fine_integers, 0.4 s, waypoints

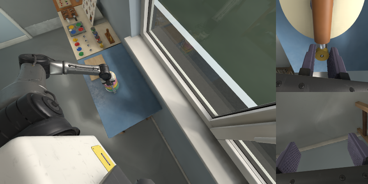R -288 -111 166, 0 0 -100, 42 91 0, 94. L 304 473 205, 0 0 -100, 88 -48 0, 26. Base. Head 46 69. Camera 199 40 1001, 25 26 -93, 72 -69 0
-28757,-11073,16600,6800,30642,-35,9400,30410,47256,20509,27005,16025,1,2575,0,0,0,8092,12007

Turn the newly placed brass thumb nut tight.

-28758,-11078,16604,6801,30642,-39,9400,30409,47259,20509,27035,15973,-2,4104,1,3,-1,8089,12007
